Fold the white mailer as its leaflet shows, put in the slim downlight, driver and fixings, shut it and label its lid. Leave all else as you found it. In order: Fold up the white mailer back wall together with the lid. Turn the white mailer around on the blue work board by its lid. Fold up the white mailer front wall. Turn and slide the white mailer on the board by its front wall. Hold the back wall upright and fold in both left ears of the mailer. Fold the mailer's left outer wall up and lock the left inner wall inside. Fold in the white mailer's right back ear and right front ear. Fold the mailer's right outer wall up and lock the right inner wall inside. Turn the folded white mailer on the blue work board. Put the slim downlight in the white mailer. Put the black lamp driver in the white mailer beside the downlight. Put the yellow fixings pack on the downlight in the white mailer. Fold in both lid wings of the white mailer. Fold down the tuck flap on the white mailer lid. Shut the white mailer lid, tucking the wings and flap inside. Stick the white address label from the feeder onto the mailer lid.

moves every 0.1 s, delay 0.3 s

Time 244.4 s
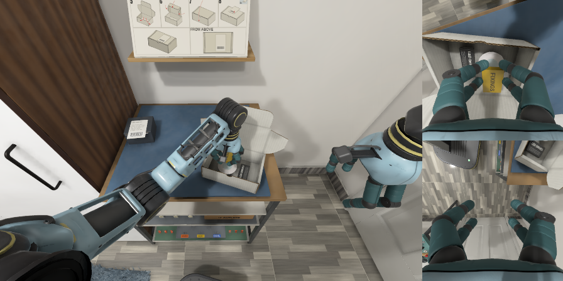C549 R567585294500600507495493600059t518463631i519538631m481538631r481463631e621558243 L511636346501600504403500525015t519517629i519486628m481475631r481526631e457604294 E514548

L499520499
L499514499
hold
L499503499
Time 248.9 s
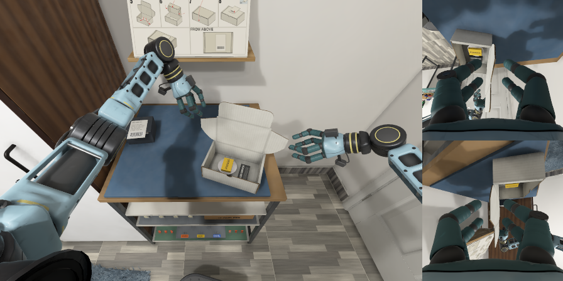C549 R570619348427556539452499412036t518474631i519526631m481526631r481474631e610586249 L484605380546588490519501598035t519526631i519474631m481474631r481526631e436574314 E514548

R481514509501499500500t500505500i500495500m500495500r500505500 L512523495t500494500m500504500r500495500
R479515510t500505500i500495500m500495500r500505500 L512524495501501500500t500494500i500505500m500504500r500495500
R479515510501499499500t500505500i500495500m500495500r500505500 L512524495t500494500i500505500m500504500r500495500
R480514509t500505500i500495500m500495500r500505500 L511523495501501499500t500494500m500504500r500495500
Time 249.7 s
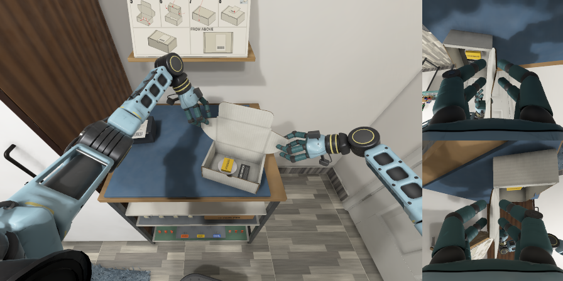C549 R561626352427556539453500412018t518484631i519517631m481517631r481483631e604590254 L490616378546588490521500598016t519514631i519482631m481481631r481517631e438579312 E514548

R494500491500515500500t500505500i500495500m500495500r500505500 L498500490500486500500i500505500m500504500r500495500
R494499491500519500500t500499500i500495500m500499500r500505500 L499499489500481500500m500504500r500495500
R493499491500522500500i500495500r500505500 L499499488500478499500i500505500m500504500r500495500
R493499491501523500500i500495500r500505500 L500499488500477499500i500505500m500499500r500495500
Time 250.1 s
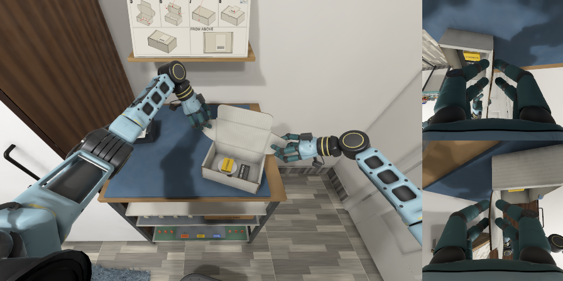C549 R557628353429556543448500415006t518489631i519512631m481512631r481488631e604591252 L492620376546588493516500599005t519509632i519487631m481485631r481512631e436584310 E514548

R492499492501523500500t500515494i500485492m500483492r500515492 L501500489500477499500t500497499i500503500m500501500r500498500
R491499492500522501500t500526486i500472480m500468480r500528480 L502500490500477500500t500486494i500515492m500517492r500484491
R489499493500522501500t500533479i500465469m500458467r500537468 L503500490500477500500t500475486i500528479m500534479r500471478
R489499494500523501500 L503500490500476500500t500469480i500536468m500541468r500463467
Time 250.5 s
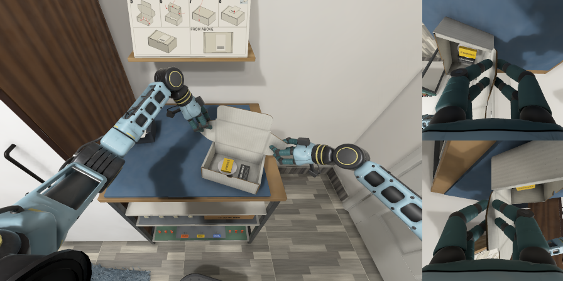C549 R556628351443557559428500430003t518487632i519506631m481511632r481493631e610590245 L491620373547588505491500600003t519512632i519493631m481488631r481506631e430591305 E514548

R489498496501524500500t500529481m500461469 L504499490500476499500r500464469
R489498497501524500500r500537468 L505499490500477499500i500535470m500539470
R489498498501524500500 L506499490500477499500t500472481r500464468
R490499499501524501500 L508500491499477500500r500464469
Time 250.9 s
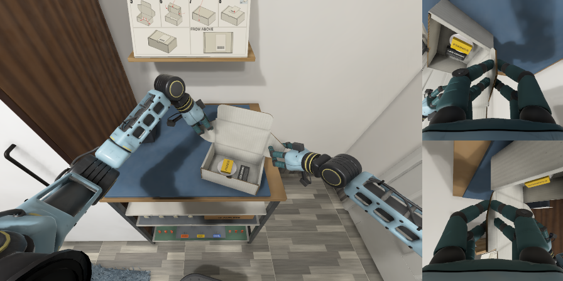C549 R553628348461557572412500452000t518491630i519503629m481508630r481495630e611591241 L492620370543588518463499593000t519509631i519496629m481490630r481503630e426596301 E514548

R490500499500524501500 L509500491499477500500
R490499500500524500500 L509500491500477500500
R489499500500524500500 L509500491500477500500
R488499500501524499500 L509500492500477500500
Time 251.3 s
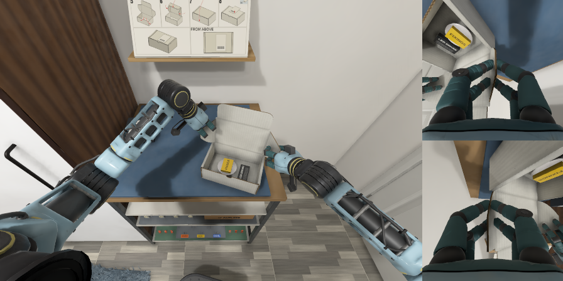C549 R551628348483556581402500479000t518491630i519503629m481507630r481495630e603602240 L493620368537588530438500578000t519508630i519496629m481491630r481503630e426600298 E514548

R488500500500524499500 L510500493500478500500
R489500501500523499500 L510500493500478500500
R489501500502521499500 L510501492502479499500
R490502499505518498500i500466471m500464471r500538467 L508502491504482498500t499473482m500536471r500463467
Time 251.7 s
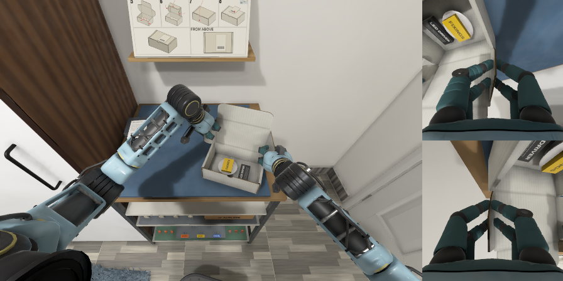C549 R548628348506556583400500508000t519491630i519503629m481507630r481494630e591610243 L496620366527588539418500557000t519508630i519496629m481492630r481504630e430602297 E514548

R491505495511512496500 L504506488510488496500
R493508491517506494500 L500510484516495494500
R494511489521501492500 L497513481520499493500
R494512488522500491500 L496514481522501493500e469519462
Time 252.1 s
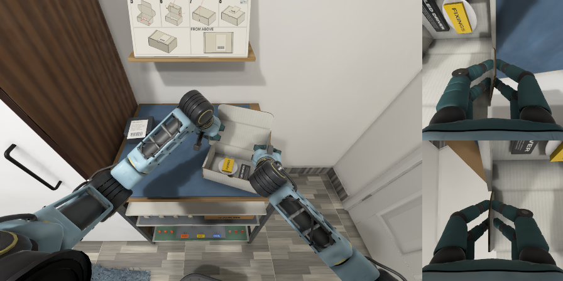C549 R545628348528554579406500534000t519491630i519504629m481506630r481494631e578614247 L498620364517587547405500533000t519508630i519496629m481492630r481504630e434604295 E514548

R495513490522499491500 L496515482522501493500
R495514491520499492500t500527483r500538466 L497516484521502493500
R496510494514499494500 L498512488515502495500
L500507493
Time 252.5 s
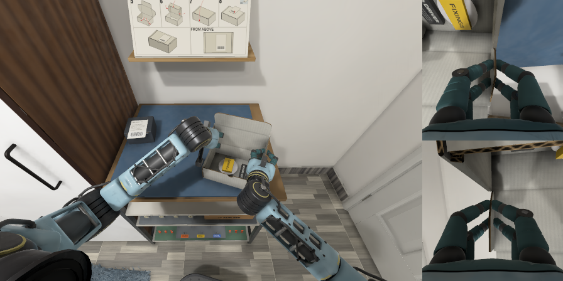C549 R544631345536532587408498539000t519492630i519504629m481506630r481494630e577617242 L497623359520573565404502527000t518508630i519496629m481492630r481504630e426611285 E514548

R498502499
hold
hold
R499500499 L501500498t500479488i500528479m500529480r500470477
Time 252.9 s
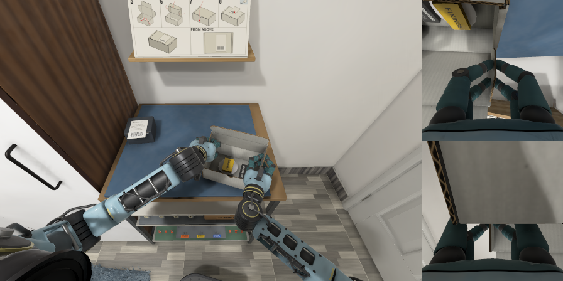C549 R543634343537513592408496538000t519492630i519504629m481506630r481494630e576618239 L496627356525557578404503528000t518508630i519496629m481492630r481504630e418614275 E514548

L500498495t500492497i500511495m500511495r500488494
L498492487t500501500i500499500m500499500r500501500
L493484477t500503500i500497500m500497500r500503500
L482476472t500505500i500496500m500495500r500504500
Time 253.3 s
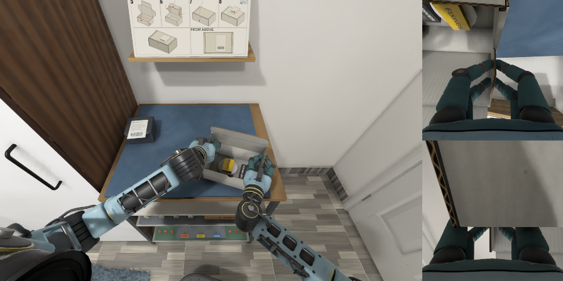C549 R543634343537512592408496538000t519492630i519504629m481506630r481494630e576618239 L496627355525557578404503528000t519508630i519496629m481492630r481505630e418614275 E514548

L470472474500501502500t500517500i500480500m500482501r500519499
Ri500464470r500539465 L457470490499504506500t500521500i500478501m500482501r500524499
Rt500527484i500465471 L452467506497509512500t500514500r500517500
L470456514495517521500t500505500m500493500
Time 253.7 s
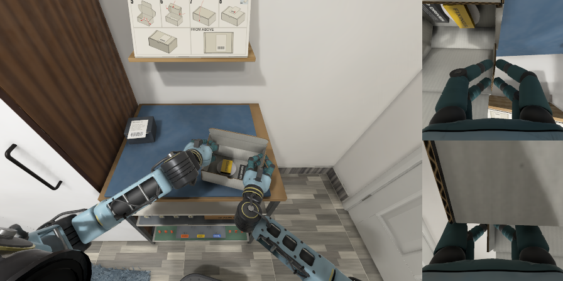C549 R542634343537513592407497537000t519492630i519504629m481506630r481494630e576618239 L492621348526557578404503529006t519514631i519491630m481488630r481510631e414613273 E514548

L494445512493525530500
L513437509491531536500t500499500m500498500
L522437507490534538500
L533449507490537536500e551450568
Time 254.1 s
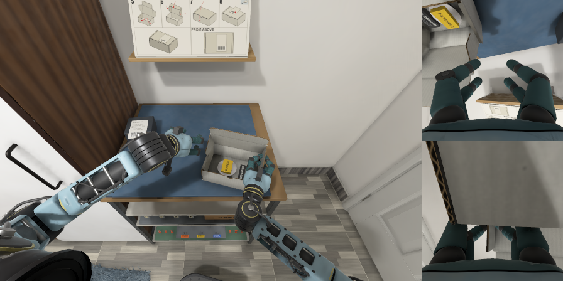C549 R543634344537513592407498538000t519492630i519504629m481506630r481494630e577618240 L480608349526564572410490542043t519530631i519472631m481472631r481529631e402604276 E514548

L545465508490539533500e550439558
L555481511489541529500e550436546
L560491514488541527500e554437535
L562499515487542524500e564447524
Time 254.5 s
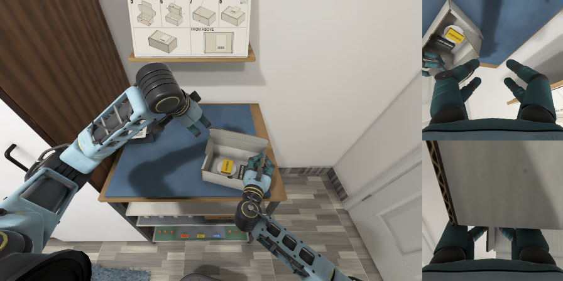C549 R543634343537513592407498538000t519492630i519504629m481506630r481494630e576618239 L488589351520582553446464576043t519530631i519471631m481471631r481530631e414589301 E514548

L562505514487541522500
L556518509489533516500
L546528503493523510500
Ri500465470r500539464 L526528493497512504500
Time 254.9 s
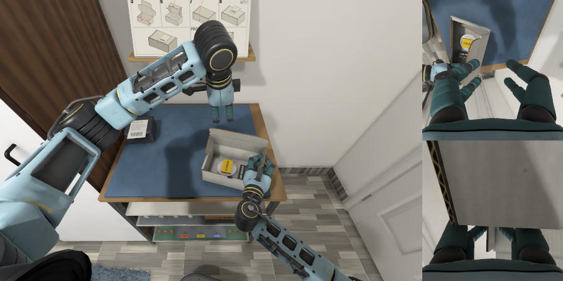C549 R543634343537513592407498538000t519492630i519504629m481506630r481494630e576618239 L509587356511595531502469595043t519530631i519471631m481471631r481530631e434568315 E514548

L508521485498505501500
L496516481496501500500
L493515481493500501500
L494517483489499503500
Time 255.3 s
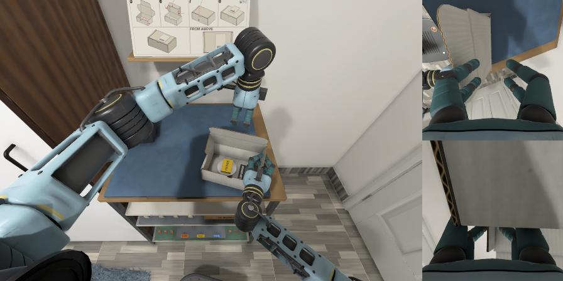C549 R542634343537513592407498538000t519492630i519504629m481506630r481494630e576618239 L522595356505598519531480593043t519530631i519471631m481471631r481530631e452562315 E514548

L496519485487500504500
L496521487486500505500
L497524490487500505500m500497501
L498526493487500505500i500496501m500495501
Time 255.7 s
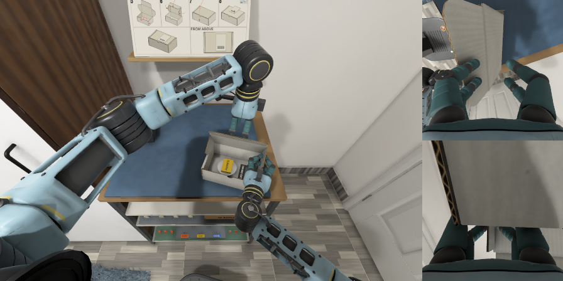C549 R543634343537513592407498538000t519492630i519504629m481506630r481494630e576618239 L521601350503599510531489595042t519530631i519472631m481473630r481530631e451566315 E514548

L499527497488500504500m500494502
L500527501491500503500i500495501m500494502
L502526505494500502500m500494502
L503524509497500501500
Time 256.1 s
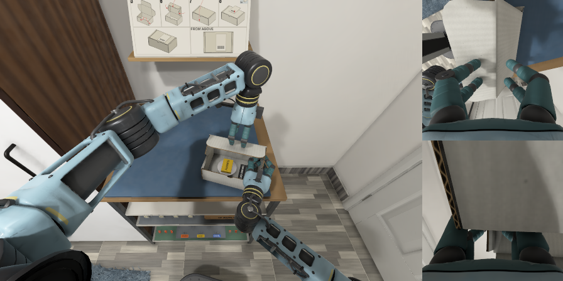C549 R543634343537512592407498538000t519492630i519504629m481506630r481494630e576618239 L520608347498600493531507595041t519530631i519473631m481473630r481530631e455568314 E514548

L504521512499500501500i500500501m500496501
L503515509i500501500
Li500502500
L500505502i500505500m500502500
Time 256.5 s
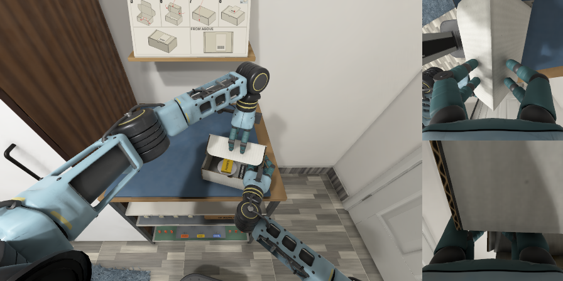C549 R543634343537512592407498538000t519492630i519504629m481507630r481494630e576618239 L521616349495599484531516594045t519530631i519468631m481468632r481530631e461569312 E514548

Lm500504500
Li500508500m500505500
Rt499521488i500471479m500471480r500532475 Li500509500m500506499
Rt500507497i500489495m500489495r500512494 Lm500507499
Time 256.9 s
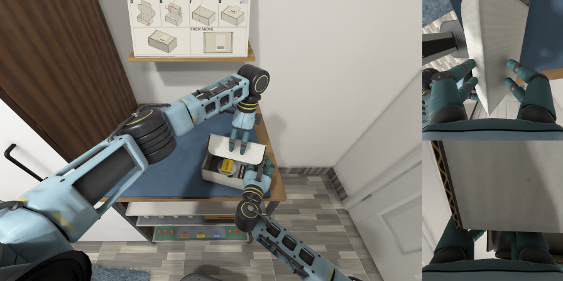C549 R543634343537512592407498538000t519492630i519504629m481507630r481494630e576618240 L522618351494599484531517593048t519530631i519465631m481465632r481530631e465568311 E514548

R498498498t500499500i500501500m500501500r500499500 Li500510499m500508499
R498498496t500497500i500503500m500503500r500497500 Li500511499m500508499
R496498493t500496500i500505500m500504500r500496500 Lm500508499
R493497484 Li500511500m500508499
R488496474m500503500 Li500511500m500508499
R485495467 Lm500508499
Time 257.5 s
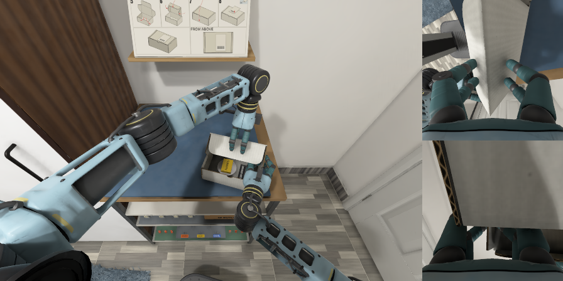C549 R543634343538512592408498538002t519489631i519507630m481509631r481491630e576618240 L522618351494599484531517593046t519530631i519468631m481467631r481530631e465568311 E514548

R484495464m500502499r500500499
R484495463 Li500510499
R485496465m500502499r500502498 Li500508500m500506500
R490497475i500502500m500501501r500500499 Lm500503500
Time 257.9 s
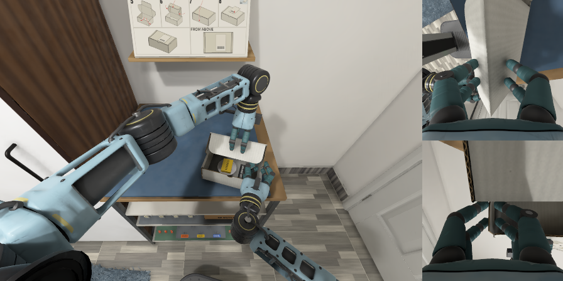C549 R539633335537512592408498538007t519486631i519510630m481512631r481487631e576619236 L522618351494599484531517593043t519530631i519470631m481470631r481530631e466568312 E514548

Rt500499500i500503501m500501501r500498501 Li500504500
Ri500504501m500501501 Li500503500m500500501
Rr500498501 Li500502499m500499500
Li500501499m500498500
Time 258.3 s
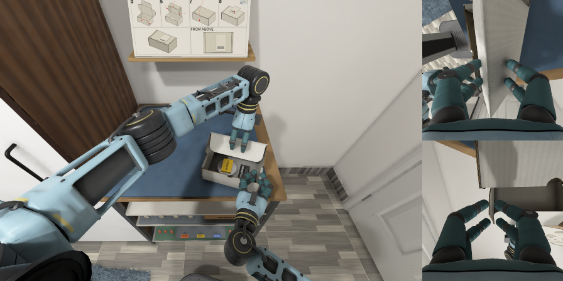C549 R535631324537513592407497538008t519486631i519511630m481514630r481488629e576620229 L522619351494599485531516594038t519530631i519475631m481475631r481530631e465569312 E514548

Ri500502500r500499500 Li500500499m500498500
Li500500501m500498500
Rm500501500 Li500500501m500498500
hold
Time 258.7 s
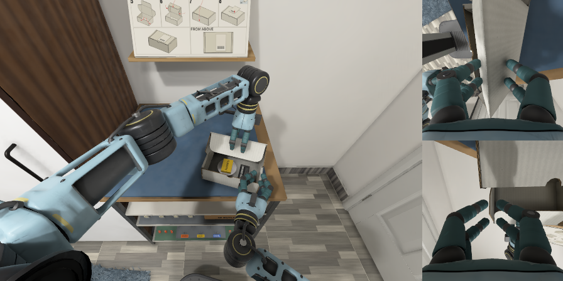C549 R535631323537513592408497538012t519485631i519514631m481514631r481486631e576621228 L522619351495599485531516594040t519530631i519474631m481473631r481530631e465569311 E514548

Li500501500m500499500
Lm500499500
R502499498 L499501500501499499500t500499500i500502499m500500501r500499500
R514497493 L498501498506499498500t500491498i500515496m500514497r500487497
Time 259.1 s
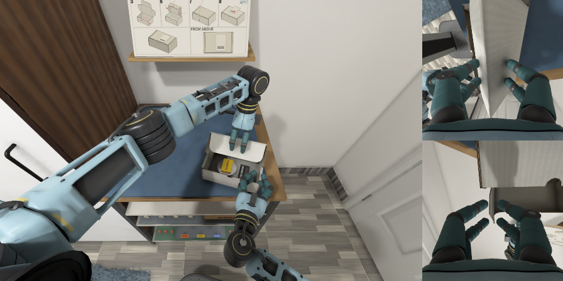C549 R535631323537512592408497538014t519485631i519515631m481515631r481486631e576621228 L522619351495599485531516594042t519530631i519471632m481471631r481530631e465569311 E514548

R526494488 L497502496511499496500t500480494i500531488m500530489r500471490
R535493484 L496502494515499495500t500472489i500543478m500542478r500459480
R534492484 L495503492515499495500t500483494i500528488m500526489r500471488
R523494488 L495505489515499495500t500500501i500503500m500502500r500493498
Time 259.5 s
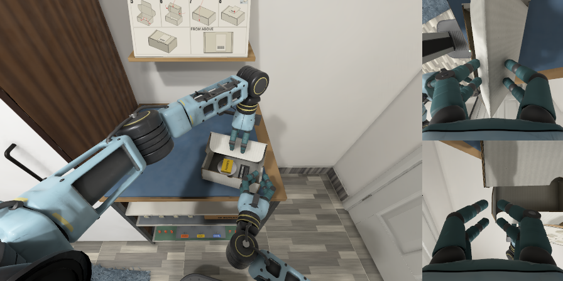C549 R537631322537513592407497538014t519485631i519515631m481515631r481486631e577620227 L522619351496599488531512594034t519525630i519475630m481475631r481526630e464569312 E514548

L495508488514499495500t500506503i500492504m500492504r500502502
R502499498 L494512487514500495500t500507502i500487505m500488505r500506502
L494514487514500495500t500507502i500486504m500487504r500507502
L495516487514500496500t500505502i500490503m500490503r500506502
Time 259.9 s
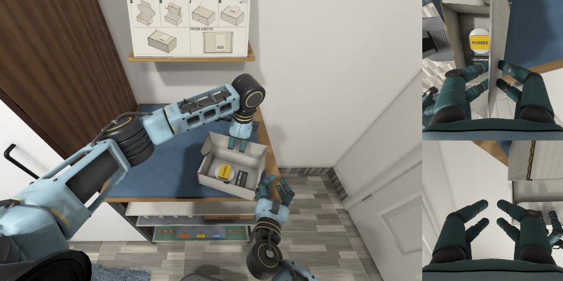C549 R548628317537513592407497538014t519485631i519515631m481515631r481486631e588616221 L520620349502600508529492595006t519515627i519493625m481492625r481513627e451575313 E514548

L495516487514500496500t500503501i500493502m500493502r500503501
L495517487514500496500t500499500i500499500r500498500
L495519488514500496500t500491498i500507498m500507498r500488498
L495521488513500496500t500479495i500520492m500521492r500472492
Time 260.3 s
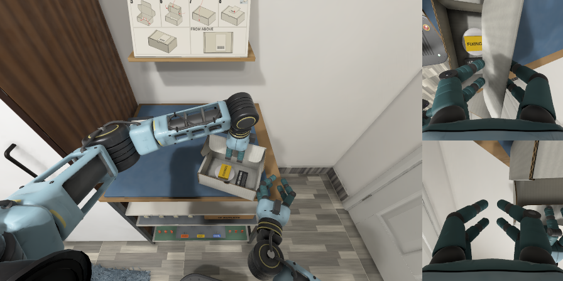C549 R548628317537513592408497538014t519485631i519515631m481515631r481486631e588616221 L519623346508596526528472592034t519529631i519479630m481477630r481528631e442580312 E514548

L495522487511500497500t500466490i500533484m500534483r500455482
L495523485506500498500t500461486i500534479m500535479r500448475
L494525483i500522486m500523485
L500494504500500500500t500468487i500511494m500512494r500456476
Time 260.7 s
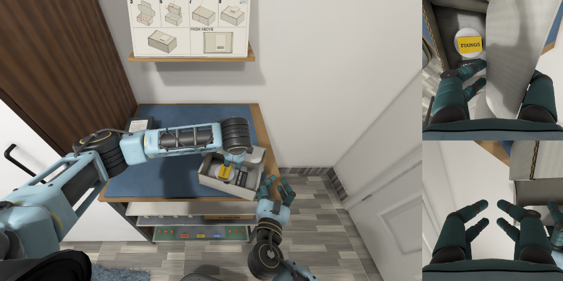C549 R548629317537513592408497538014t519485631i519515631m481515631r481486631e588616221 L519626344514588546525452584033t519536631i519487627m481485628r481534631e436583311 E514548

L499500500500500500500i500510496m500510495
hold
Lt500474488i500516490m500517489r500462476
hold
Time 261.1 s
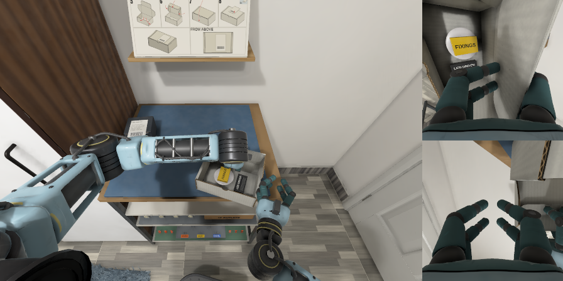C549 R548629317537512592408497538014t519485631i519515631m481515631r481486631e588616221 L519626343516585550525447581003t519521629i519503620m481501620r481520629e433585310 E514548

L499503498
L499502499
L499501500
L499500500
L500500500
L501500504t500479492i500509497m500509496r500469484
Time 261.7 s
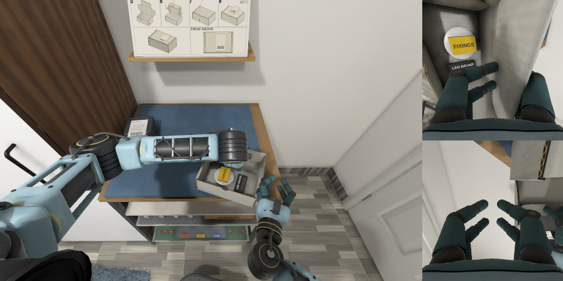C549 R548628317537513592408497538014t519485631i519515631m481515631r481486631e588616221 L519626342517584551524446581003t518521629i519502620m481500621r481519630e433585310 E514548

L503500509t500485495i500502501m500502500r500477490
L505500515t500492498i500494505m500494504r500486495
L506501519t500497499i500489507m500489506r500494498
L507502521t500499500i500487507m500487507r500497499
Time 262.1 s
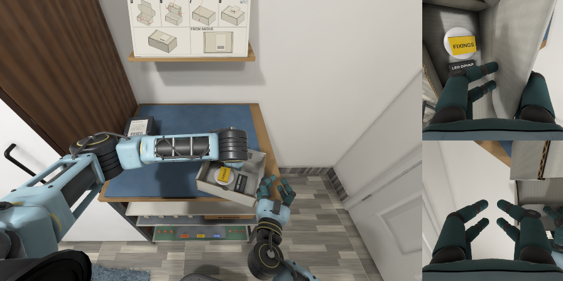C549 R548628317537513592408497538014t519485631i519515631m481515631r481486631e588616221 L519626343516584551524446581003t518521629i519502620m481500621r481519630e434584310 E514548

L506502521t500502501i500489505m500489505r500501500
L506503520t500503501i500492503m500492503r500504501
L506503519t500503501i500494502m500495502r500505501
L505503516i500496501m500496501r500504501
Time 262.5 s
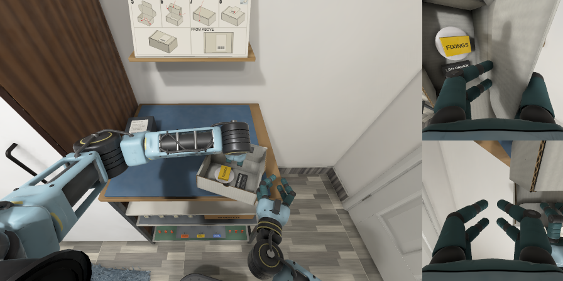C549 R548628318537512592408497538014t519485631i519515631m481515631r481486631e589616222 L521625348516585551524447581011t518519629i519492626m481490626r481517629e436583311 E514548

Li500497501m500497501
Lm500498501r500502501
Lt500501500
Li500499500m500499500
